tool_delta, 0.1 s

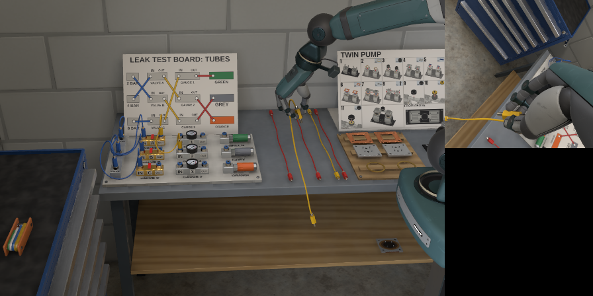R 201 648 1258, 32 92 23, -94 34 -4, 6, tips 15 36 124, 24 55 125, 6 57 125. Base. Camera 1797, 0 52 86, 100 0 0

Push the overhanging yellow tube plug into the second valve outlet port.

R500501500500500500494t500513496i499495498m499491496 B551500500
